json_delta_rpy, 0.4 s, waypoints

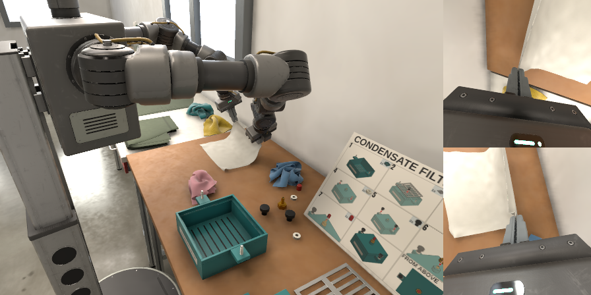R 639 -50 924, 37 47 -80, 93 -16 34, 2. L 681 181 927, 33 -6 -94, -93 17 -34, 2. Base. Camera -50 -816 1454, 48 73 -48, 83 -55 0

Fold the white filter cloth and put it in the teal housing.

{"right": {"position": {"x": 24.5, "y": -3.7, "z": -19.3}, "rotation": {"roll": 0.0, "pitch": -0.2, "yaw": -0.1}, "grip": 0.04}, "left": {"position": {"x": 24.6, "y": -4.1, "z": -20.0}, "rotation": {"roll": 0.0, "pitch": -0.3, "yaw": 0.0}, "grip": 0.00}}
